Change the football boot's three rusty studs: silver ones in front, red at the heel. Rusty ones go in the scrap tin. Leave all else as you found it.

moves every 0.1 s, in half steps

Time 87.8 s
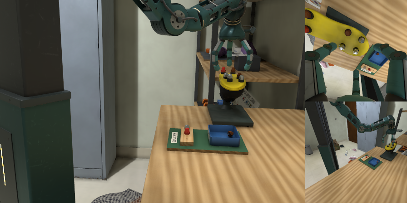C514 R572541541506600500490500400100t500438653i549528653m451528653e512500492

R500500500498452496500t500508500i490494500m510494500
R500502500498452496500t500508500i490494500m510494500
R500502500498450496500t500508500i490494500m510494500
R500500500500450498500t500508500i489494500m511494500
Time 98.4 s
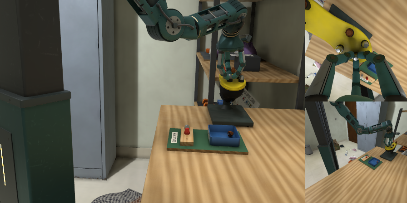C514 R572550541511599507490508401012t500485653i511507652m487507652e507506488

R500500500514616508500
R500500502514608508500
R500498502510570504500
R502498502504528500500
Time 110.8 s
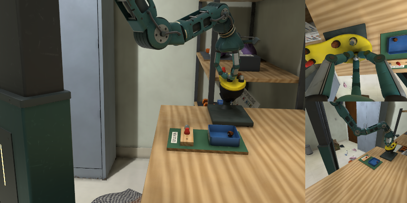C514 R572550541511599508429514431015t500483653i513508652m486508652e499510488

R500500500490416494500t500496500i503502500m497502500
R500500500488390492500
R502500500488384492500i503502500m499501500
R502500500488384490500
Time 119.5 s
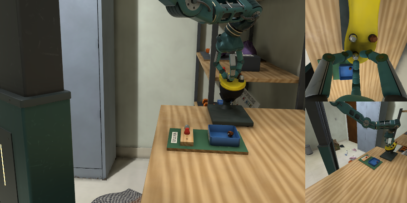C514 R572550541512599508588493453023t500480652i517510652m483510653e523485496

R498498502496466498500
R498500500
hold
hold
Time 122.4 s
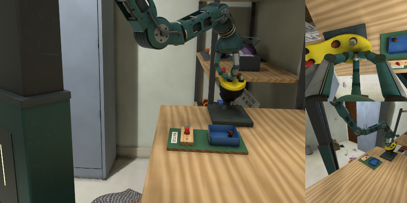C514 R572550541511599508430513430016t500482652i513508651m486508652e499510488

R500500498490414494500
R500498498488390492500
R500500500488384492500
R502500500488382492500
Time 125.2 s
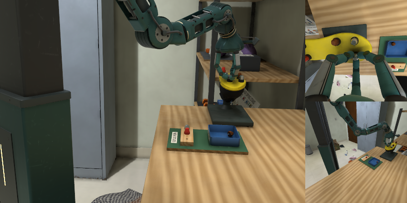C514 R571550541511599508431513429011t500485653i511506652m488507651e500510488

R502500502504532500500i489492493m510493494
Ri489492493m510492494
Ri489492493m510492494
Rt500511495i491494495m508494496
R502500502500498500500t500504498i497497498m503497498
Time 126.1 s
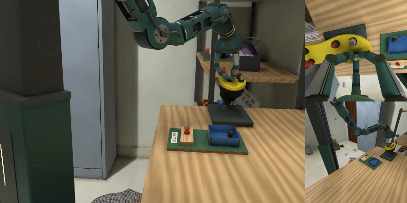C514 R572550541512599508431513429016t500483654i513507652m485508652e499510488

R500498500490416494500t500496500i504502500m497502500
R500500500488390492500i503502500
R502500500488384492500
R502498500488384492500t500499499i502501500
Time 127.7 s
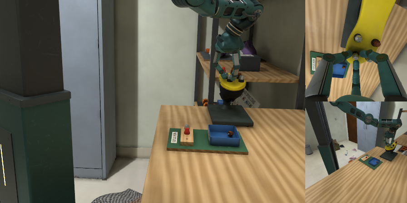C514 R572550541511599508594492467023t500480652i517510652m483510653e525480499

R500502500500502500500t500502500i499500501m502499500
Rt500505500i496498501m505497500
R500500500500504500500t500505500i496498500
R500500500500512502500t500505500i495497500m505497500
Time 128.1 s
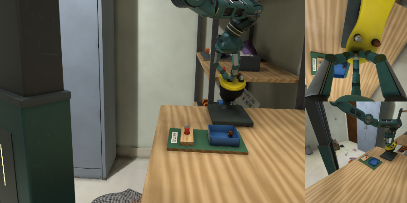C514 R572550541511599508593492465016t500484653i514508653m487508653e525481498

R500502500504548504500t500500499i495497500m505497500
R502502498510586506500t500502499i498499499m502499499
R500502498514610508500t500506497i494497496m507496496
R498502500514616508500t500511495i490494493m511493493
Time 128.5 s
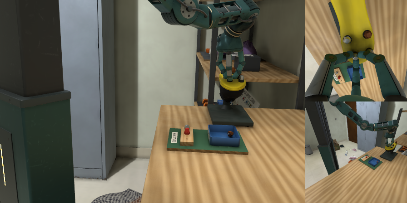C514 R572550541511599507558500418013t500483653i512507652m488507653e519493493

R498500500514616508500t500514494i487492492m513492492
R500500502514616508500i488493493
R500500502514616508500m512492493
R500500502514616508500t500513494i490494494m511492493
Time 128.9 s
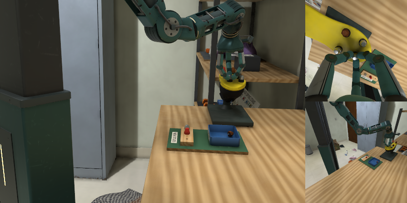C514 R572550540510599507480509402011t500483653i510506651m490506651e507506488

R500502504514616508500m511493494
R502502504514608506500i491493494m510492494
R504500504510570502500t500514493i491493494m511492494
Ri491493494m511492494
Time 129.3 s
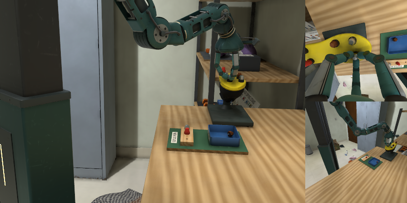C514 R571550541511599508427514433011t500483653i511506651m489506651e499510488

R506500502500506498500i491493494m510491494
Ri491492494m510491494
Ri491492494m510491494
Rt500510495i493494496m508493496
R504500502500498500500t500504499i498498499m503498499
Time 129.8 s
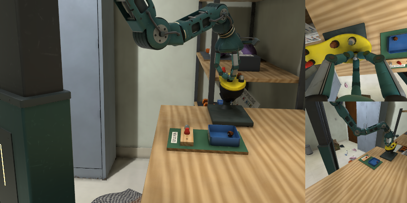C514 R571550541511599508426514434011t500484653i511506651m489506652e499510488

R504500502500496500500t500499500i501500500m499500500
R504500502498496500500t500499500
R504500502498488500500t500498499i501501499m499501499
R502500500494452496500t500497499i502501499m499501499
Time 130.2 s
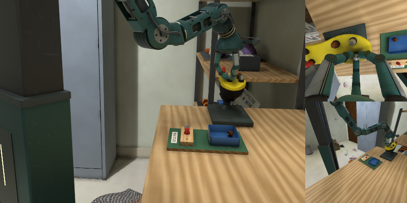C514 R572550541511599508429514431016t500482653i513507652m486508652e499510488

R500498500488412494500t500497500i503502499m498501499
R500498498486390492500i502501500
R502500500488384492500
R502502500488382492500t500499500
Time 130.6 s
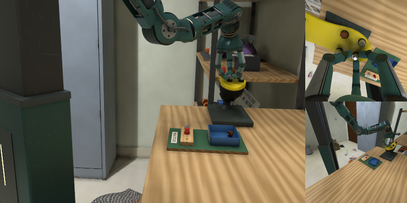C514 R572550541512599507490508401021t500480653i515509651m484509651e507506488

R500500500488382492500i501501501
R500498500488384492500t500500499m499501501
R500498502488386492500t500501500i502501501
R500500502488390492500
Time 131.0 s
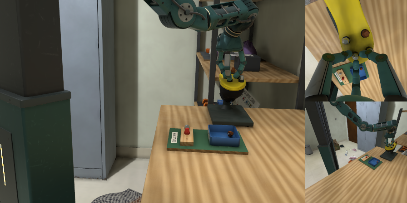C514 R572550541512599508566498425022t500479652i516509652m484509652e518494492

R500502500488396492500
R500500500490428496500
R498500500496466498500m499500500
R498500500
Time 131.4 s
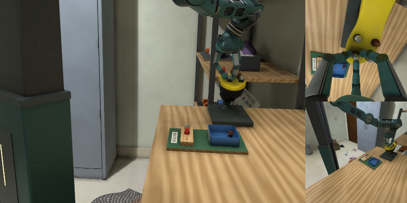C514 R572550541511599508594492468023t500480653i517510652m483510652e525480499

hold
Rt500502500i499499500m501499500
R500500500500502500500t500506500i496498500m504498500
R500500500500504500500
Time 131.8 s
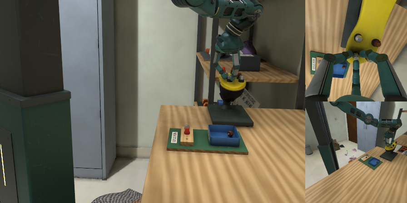C514 R572550541511599508594492467020t500482653i516509652m484509652e525480499

Rt500506500i496498500m504498500
R500500500500506500500t500500499i496497500m504498500
R502502500504538502500i499500500m504498500
R502502500508578506500t500503499i498499499m501499499
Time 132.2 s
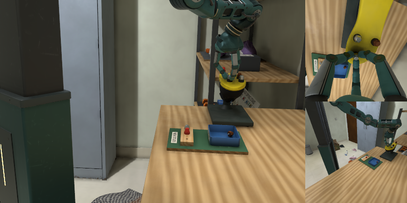C514 R572550541512599508590493458015t500484653i513508653m487508653e524484497

R500502498512604508500t500509497i494496496m506496496
R500502500514612508500t500513495i488493493m511494493
R500502500514616508500t500515493i486492492m513492492
R500500500514616508500i487492493
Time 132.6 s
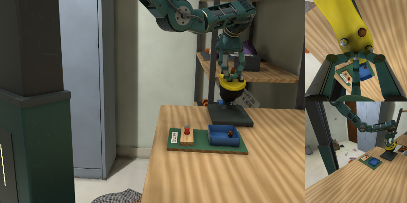C514 R572550541511599507536502407012t500485653i512507652m488507652e513500490

R500500500514616508500t500513494i488492493
R500502500514616508500i489493494m511493494
R500502500514616508500
R500502502514614506500
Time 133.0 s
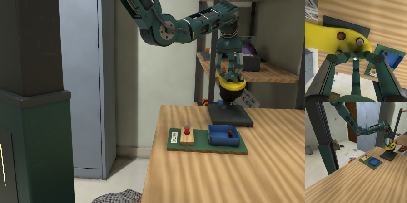C514 R571550541511599507456511411011t500484653i511506652m488507651e503509488

R502500502512582504500t500514493i490493494m511492494
R502500502506540502500i490493494m511492494
Ri491493495m510492495
Ri491493494m510492494
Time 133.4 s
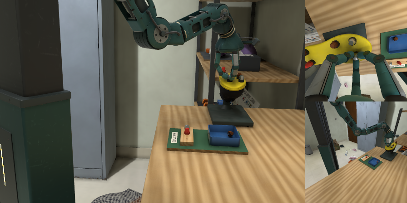C514 R571550541511599508426513434011t500485653i511506652m488507651e499510489

Rt500513494i491493495m510492495
Rt500506498i496497498m505496498
R502500500500496500500t500499500i500500501m500500499
Rt500499500i501500500m499500500
R502500500500494500500t500498500i501501500m499501500
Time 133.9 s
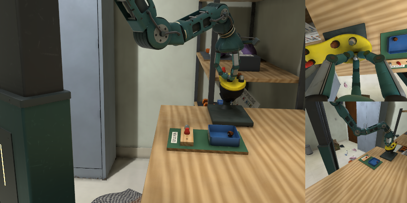C514 R572550541511599508427514433014t500483654i512507653m487508652e499510488

R502500500496468498500t500498499i502501499m499501499
R502498500492432494500t500496499i503502499m497502499
R500498500488406492500
R500498500488398492500
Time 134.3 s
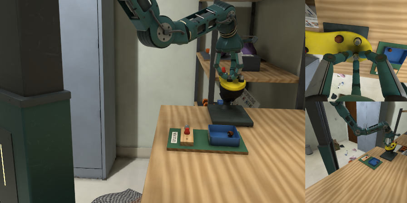C514 R572550541512599507459511409020t500480653i515509651m484509651e503509487

R502500500488396494500t500499500
R502502500490398494500i501501501m500500501
R500502500494426494500m500500501
R500500502498466498500t500501500i501501501
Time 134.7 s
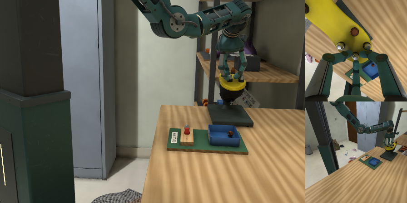C514 R572550541511599508524505403023t500479653i516509652m483510652e511502489

R500500500498492500500m500500501
hold
Rt500502499i499500500
Rt500506500i496498500m505497500
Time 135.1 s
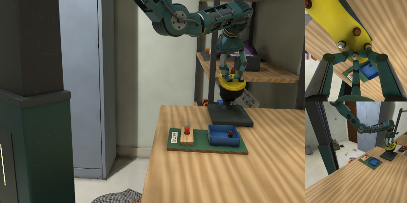C514 R572550541511599508528504404023t500480653i517510652m483510653e512501489

R500502500500502500500
R498502500500504500500t500505500i496498500m505497500
R498502500500504500500t500499500i496497500m501500500
R500502500500504500500t500499499i496497500
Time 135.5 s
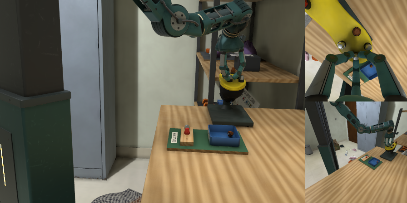C514 R572550541511599508526504404015t500484653i513508653m487508653e512501489

R500502500500504500500t500508497i493496497m508495496
R500502500504522502500t500517492i485491489m518489489
R500502500506548504500t500520491i481489486m522487486
R500502500508564504500t500519490i480488486
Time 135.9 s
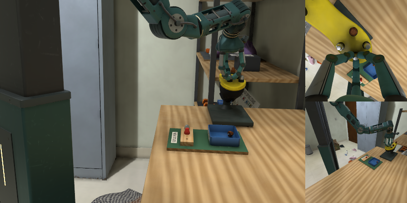C514 R572550541511599508510506401011t500484653i511506652m489507652e510504488

R498502502508570504500t500522488i479488485m523486484
R500502502508568504500t500525486i477487483m525485482
R500502502508564504500t500526485i476485481m526484481
R500502502508560502500i476485481m525484481
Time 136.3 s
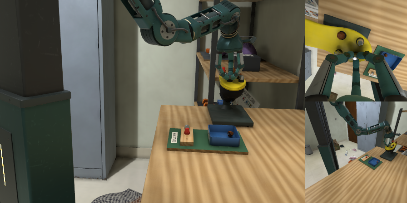C514 R572550541510599507464510407010t500484653i510506651m489506651e504508487

R502502504508558502500i476485481m525484481
R502502502506544502500i476485481m525484481
Ri476485481m525484481
R502502502500508498500i476485481m525484481
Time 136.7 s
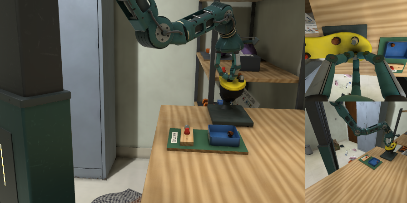C514 R571550541510599508439512422010t500484653i510506651m489506651e501510488

R502502502500504498500i476485481m525483481
Ri476485481m525483481
Ri476484481m525483481
Ri476484481m525483481
Ri476484481m524483482
Rt500524486i479485483m522484484
R502502502500500498500t500511495i490493494m511492494
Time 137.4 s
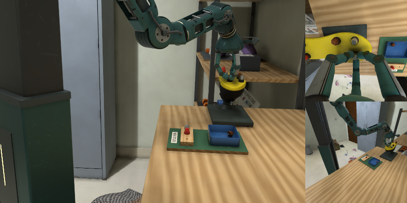C514 R571550541511599508438513422010t500484653i510506651m489506651e500510488

R502500502t500499500i500500501m500500501
R502500502500498498500i501500500m499501500
R502500502500496498500t500498500i501501500m499501500
R502500500496470498500t500498500i501501499m499501499
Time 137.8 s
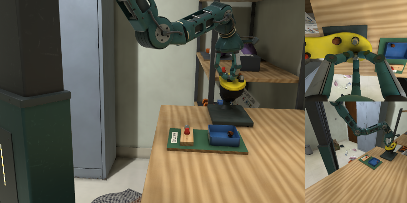C514 R571550541511599508441513420015t500482653i513507652m487508652e500510488

R502498500492432494500t500496499i503501499m497501499
R502498500490404492500m497502499
R502498500488396492500t500498500
R502500500488394492500i502501500m499501500
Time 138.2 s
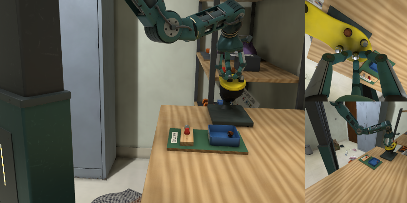C514 R572550541512599507503507400021t500479653i515509651m484509651e507506488

R502500500488396492500t500501500i502501501m499501501
R500500502492424496500i502501501
R500500502498464498500
R500500500500492500500
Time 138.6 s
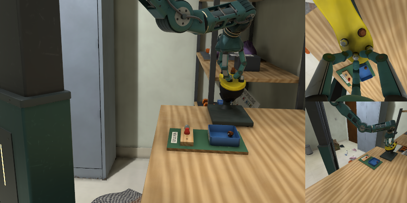C514 R572550541511599508545502411023t500480653i517510652m483510652e515498490

hold
Rt500502499i499500500
R500500500500502500500t500506499i496498500m503498500
R500502500500504500500t500505500
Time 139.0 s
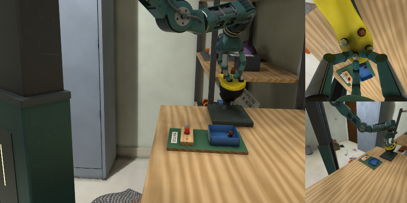C514 R572550541511599508545502410019t500483652i515509652m484509652e515498490

Rt500504500i496498500m504498500
R500502500500504500500t500499500i496498500m504498500
Ri499500500m504498500
R500500498500504500500t500502499i498499499m501499499
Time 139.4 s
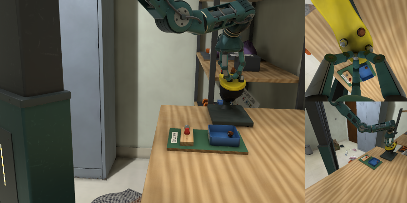C514 R572550541511599508542502410015t500483652i513508653m487507653e514499490

R500500500502514502500t500511495i487492492m512493493
R500502500504528502500t500518491i478488485m520489486
R500500500504538502500i479488487
R500500500504540502500i480488487
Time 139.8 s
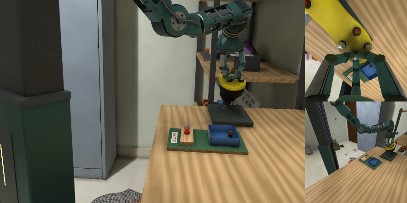C514 R572550541511599507524505403011t500485652i512507652m489507651e512501489

R500500500504530502500t500519490i477487484m521488485
Rt500521489i473485481m524486483
R502502498500506500500t500522487i471484478m525486481
Rm526486481
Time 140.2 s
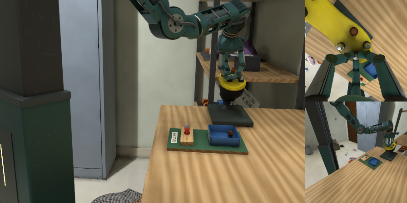C514 R571550541511599507514506401011t500486652i512507652m489507651e510503488

Ri472484479m525486482
Rm525486482
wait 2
R502500498t500514492i480489487m517491489
R502500498500500500500t500503499i495497498m504498498
R502500498500498500500t500499500i501500500m499500500
R502496498502500500500t500499500i501501500m499501500
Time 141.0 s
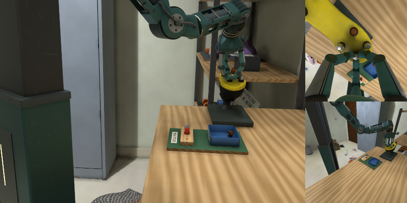C514 R572550541511599507516506401014t500484652i513508653m487507651e510503489

R502482500504516498500t500499500i502501500m499501500
R502466498506532498500t500499499m498501499
R500454490510546498500i502501499
R504452476512552496500t500498500i503502500m498501501
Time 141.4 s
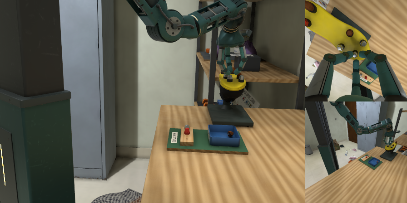C514 R572544540514599509497510401018t500482652i515509653m486508651e507506487

R515468444510552494500m498501502
R527482412508548492500m498501501
R534494392508546492500t500499501
R534496390508544492500m499501500
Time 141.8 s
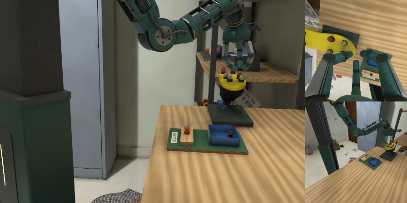C514 R577539525522597510463518409022t500481652i517510653m484509652e502512479

R532498390508542494500
R528496390508542494500t500499500
R526496390508544498500
R524496390506544500500
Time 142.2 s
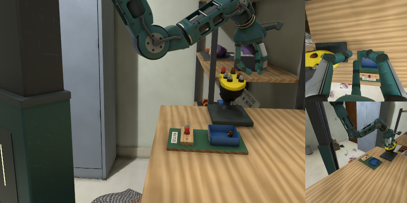C514 R583538502528596509438525425023t500480653i517510653m483510652e498515470

R522496388506544502500
R520496388506544502500
R520496388506544502500
R518496390504544504500
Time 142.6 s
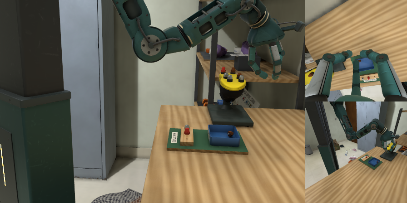C514 R587537479529596505418527449023t500480653i517510653m483510652e497516464

R516494394504542504500
R513494402502540504500
R511496420502532504500
R507498444500522502500
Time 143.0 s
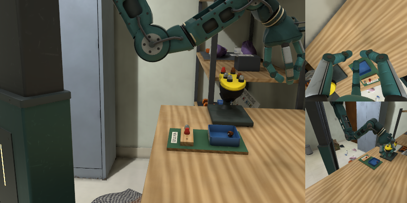C514 R590536459526596500407526474023t500480653i518510653m483510652e500515459

R502500472
R500500492498504500500
hold
hold
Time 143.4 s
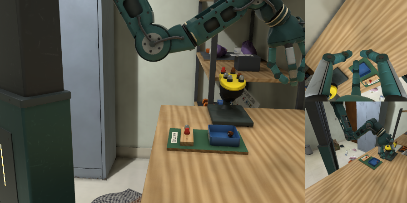C514 R590536455526597498405525479023t500480653i518510653m483510652e500515458

B500500501
B500500508
B500500522
R500500502 B500500540
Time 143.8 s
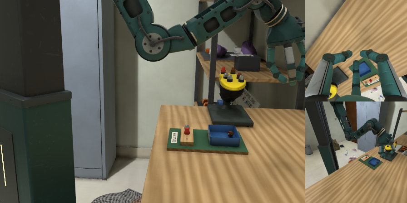C514 R590536458526597499406525477023t500480653i518510653m483510652e500515459

B500500555
R500498506 B500500566
B500500572
B500500575
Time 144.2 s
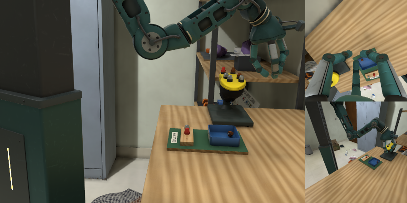C514 R586536484526597503412525461023t500480653i518510653m483510652e497515469

R498500500 B500500574
B500500568
B500500559
B500500546
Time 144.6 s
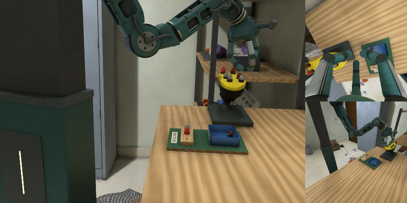C514 R576536511525597508421525444023t500480653i518510653m483510652e491515478

R501500498 B500500531
R502500496 B501500514
R503500495 B508500503
B521500499
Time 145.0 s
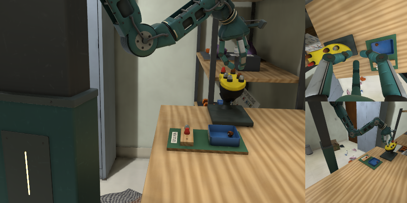C514 R572536518524596510424525440023t500480653i518510653m483510652e490515481

B538500499
B550500499
B557500500
B556500500
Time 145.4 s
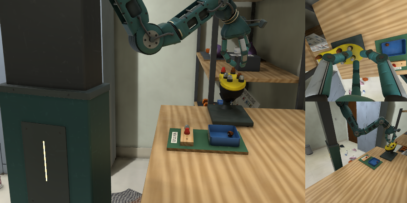C514 R578536536524597510424525440023t500480653i518510653m483510652e495515499

B549500500
B536500500
B520500500
hold
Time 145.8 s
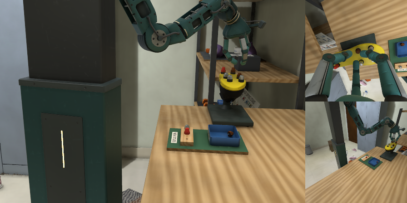C514 R583537552524597509424525440023t500480653i518510653m483510652e500515514

hold
hold
R500500500
hold
